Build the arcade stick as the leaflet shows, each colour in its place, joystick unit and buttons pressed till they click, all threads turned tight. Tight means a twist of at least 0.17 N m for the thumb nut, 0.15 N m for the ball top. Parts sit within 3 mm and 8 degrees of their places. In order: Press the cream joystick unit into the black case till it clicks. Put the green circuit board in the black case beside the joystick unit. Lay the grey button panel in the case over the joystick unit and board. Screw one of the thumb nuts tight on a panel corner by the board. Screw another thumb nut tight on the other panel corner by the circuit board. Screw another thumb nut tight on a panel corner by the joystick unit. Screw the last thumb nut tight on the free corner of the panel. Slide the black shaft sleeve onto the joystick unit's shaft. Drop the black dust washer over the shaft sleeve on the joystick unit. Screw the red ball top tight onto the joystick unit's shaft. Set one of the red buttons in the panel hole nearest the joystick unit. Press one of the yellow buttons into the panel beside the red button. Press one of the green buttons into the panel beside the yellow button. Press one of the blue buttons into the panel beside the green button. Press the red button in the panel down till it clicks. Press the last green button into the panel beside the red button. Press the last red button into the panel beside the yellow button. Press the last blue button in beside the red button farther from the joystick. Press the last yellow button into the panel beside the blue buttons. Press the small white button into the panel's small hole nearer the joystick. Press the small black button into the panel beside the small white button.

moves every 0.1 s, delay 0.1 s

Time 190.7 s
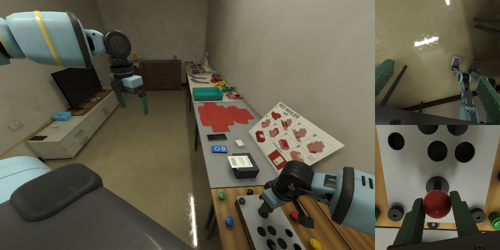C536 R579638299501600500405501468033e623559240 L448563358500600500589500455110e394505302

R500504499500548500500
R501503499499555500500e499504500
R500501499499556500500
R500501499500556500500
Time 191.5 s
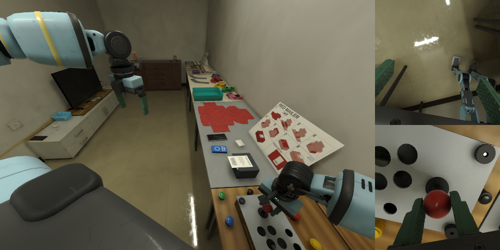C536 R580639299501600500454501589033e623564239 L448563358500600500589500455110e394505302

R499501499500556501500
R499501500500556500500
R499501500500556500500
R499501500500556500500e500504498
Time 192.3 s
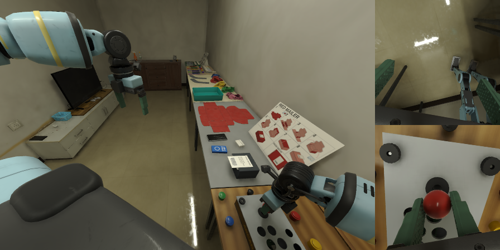C536 R580639298501600500595499532033e623569238 L448563358500600500589500455110e394505302

R500501501500556500500
R500501501500556500500e499505499
R500501501500556500500
R500501501500557500500
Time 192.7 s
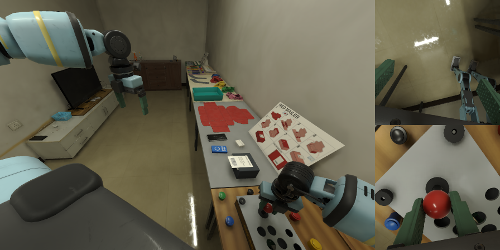C536 R579639298501600499591499459033e622572237 L448563358500600500589500455110e394505302

R500501501500557500500
R500501500500556500500
R501501500500556500500
R501501500500557500500e499506498
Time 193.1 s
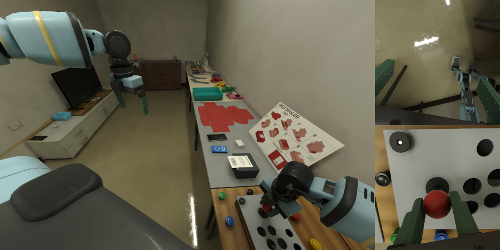C536 R579639298501600500528499404033e622576236 L448563358500600500589500455110e394505302

R501501500500553500500
R501501500500532500500
R501501500500511500500
hold
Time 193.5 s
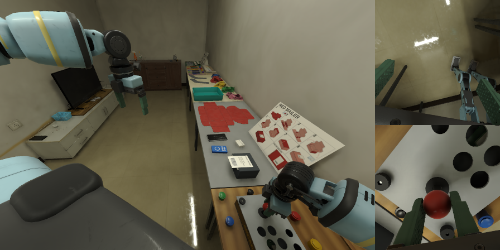C536 R579639298501600500450500413033e621578235 L448563358500600500589500455110e394505302

hold
R501499499500476500510
R501498499500453500500
R501498499500445500500
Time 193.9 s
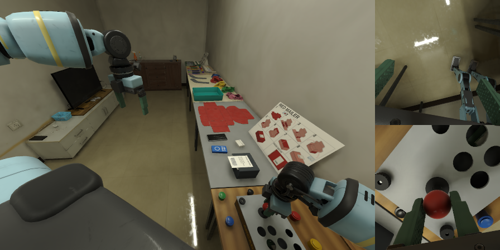C536 R579639298501600500452500412033e621578235 L448563358500600500589500455110e394505302

R500499500500444500500
R500500500500444500500e502489503
R499500501501445500500
R500500501501445500500
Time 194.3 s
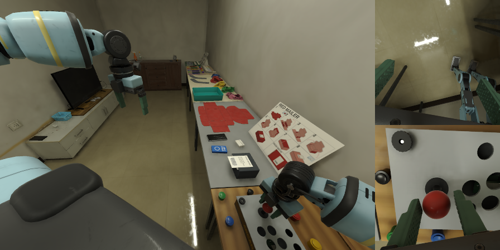C536 R579639298501600499533499406043e622574236 L448563358500600500589500455110e394505302

R500500500500445500500
R500499500500445500500
R500500500500444500500
R500500500500444500500e501491503
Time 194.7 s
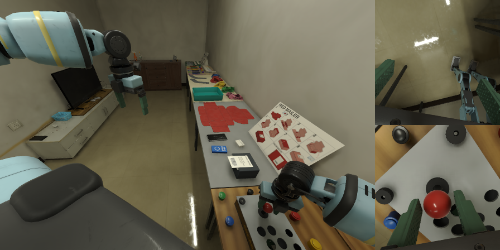C536 R579639298501600500596499472043e623571237 L448563358500600500589500455110e394505302

R500500500500445500500
R500500500500445500500
R500500500500445500500
R500500500500444500500
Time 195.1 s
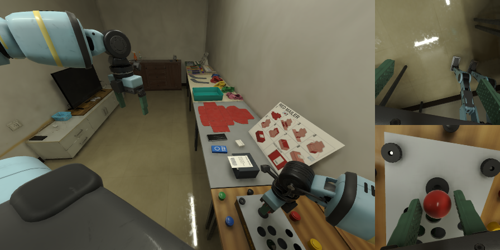C536 R579639298501600500585500553043e623568238 L448563358500600500589500455110e394505302

R500500500500444500500e500492502
R500500500500445500500
R500500500500445500500
R500501500500445500500
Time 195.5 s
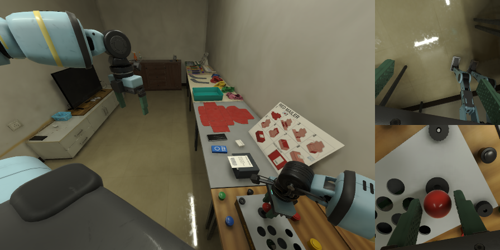C536 R580639298501600500527500596043e623565239 L448563358500600500589500455110e394505302

R500500500500445500500
R500500500500444500500e500492503
R500500500500444500500
R500500500500445500500
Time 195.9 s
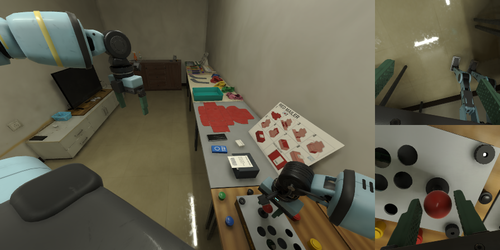C536 R579639298501600500437501578043e623562240 L448563358500600500589501455110e394505302

R500499500500445500500
R500500500500445500500
R500500500500449500500
R500500500500468500500
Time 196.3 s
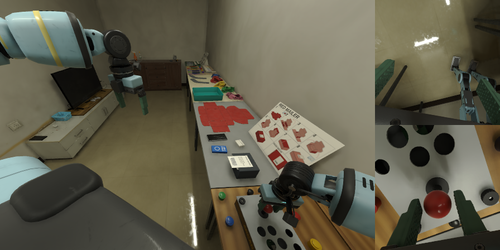C536 R579639298500600500400500505043e623561240 L448563358500600500589500455110e394505302

R500500500500492500486
R500500500499522500500
R500500501499545500500e499501501
R499500501500554500500
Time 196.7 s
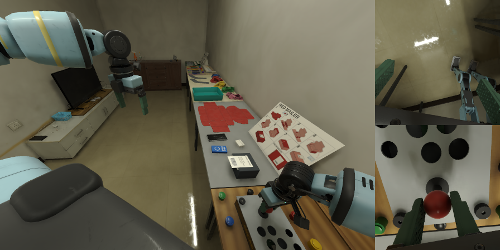C536 R579639298500600500400500491033e623561240 L448563358500600500589500455110e394505302

R500500501500555500500
R500500501500555500495
R500500500500556499500
R500500500500556499500
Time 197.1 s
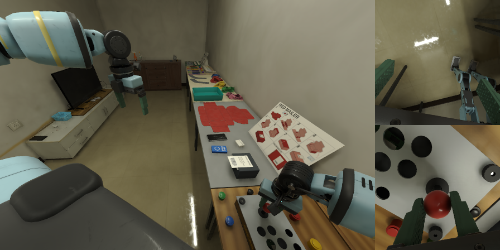C536 R579639298500600499426501568033e623562240 L448563358500600500589500455110e394505302

R500500500500555500500e500503500
R500500501500555500500
R499500501500556500500
R500500500500555500500
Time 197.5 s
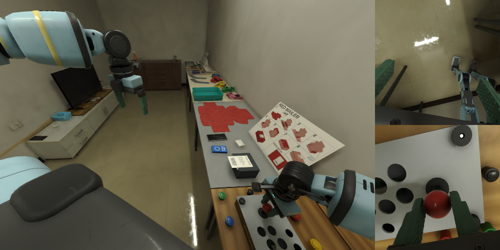C536 R579639298501600500502500600033e623564239 L448563358500600500589500455110e394505302

R500500500500555500500
R499500500500556500500
R499500500500556501500e499504499
R499500500500555501500
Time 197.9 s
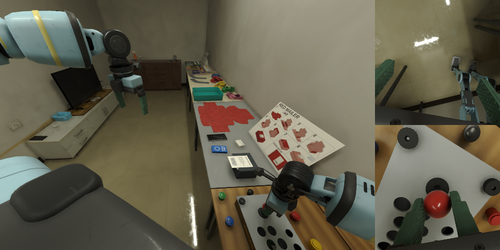C536 R579639298501600500576499565033e623568238 L448563358500600500589500455110e394505302

R499500500500555500500
R499500500500556500500
R499500500500556501500
R499500500500555501500
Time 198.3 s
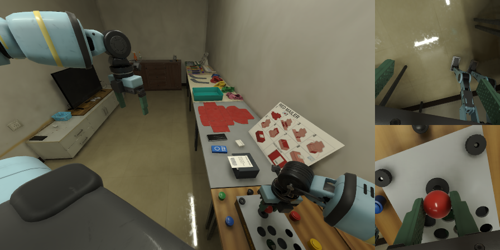C536 R579639298501600500599499486033e622570237 L448563358500600500589500455110e394505302

R499500500500555500500e499505499
R499500500500555500500
R499500501500555501500
R499500501500555501500
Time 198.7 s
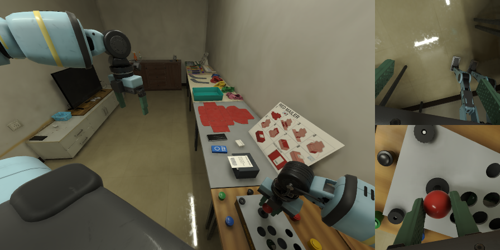C536 R579639298501600500564499423033e622573237 L448563358500600500589500455110e394505302

R499500500500556500500
R499500500500556500500e499506498
R499500501500551500500
R499500501500532500500
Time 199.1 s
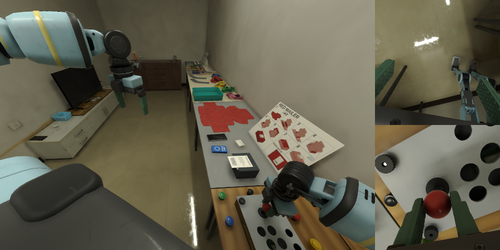C536 R579639298501600499485500401033e621577235 L448563358500600500589500455110e394505302

hold
hold
hold
R499500500501476500510
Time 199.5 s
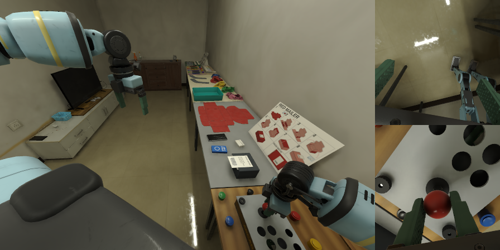C536 R579639298501600499448500414033e621578235 L448563358500600500589501455110e394505302

R499500501501453500500
R500500500500445500500
R501500500500444500500
R501500500500445500500e502490503
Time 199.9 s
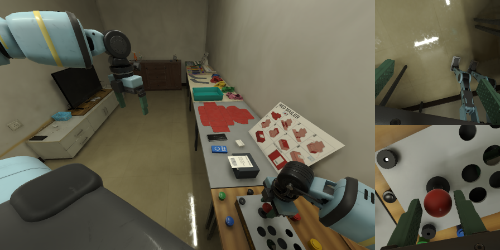C536 R579639299501600500491500400043e622576236 L448563358500600500589500455110e394505302

R500500500500445500500
R500500500500445500500
R500500500500444500500
R500500500500444500500
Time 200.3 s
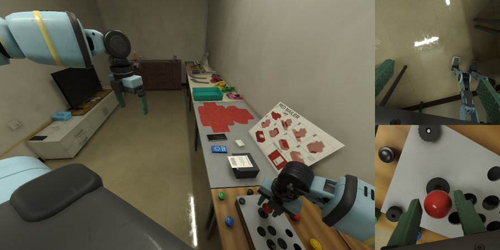C536 R579639298501600500576499435043e622572237 L448563358500600500589500455110e394505302

R500500500500445500500e501491502
R500500500500445500500
R500500500500445500500
R500500500500445500500
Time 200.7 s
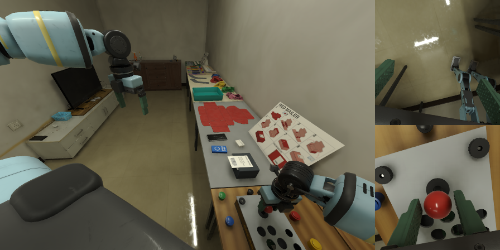C536 R579639299501600500599499514043e623569238 L448563358500600500589500455110e394505302

R500499500500445500500
R500500500500444500500e501491502
R500500500500444500500
R500500500500445500500
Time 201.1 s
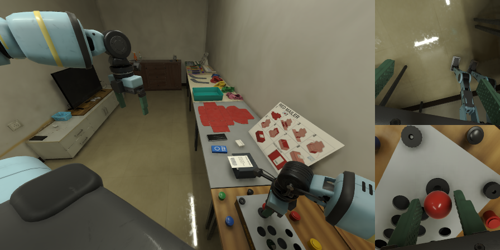C536 R579639298501600499564500577043e623566239 L448563358500600500589500455110e394505302

R500500500500445500500
R500500500500445500500
R500500500500445500500
R500500500500444500500e500492502
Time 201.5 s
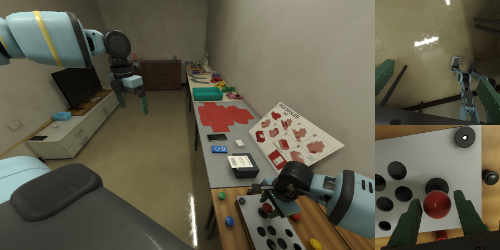C536 R579639298501600500475500597043e623564239 L448563358500600500589500455110e394505302

R500500500500444500500
R500500500500445500500
R500500500499445500500
R500499500500445500500
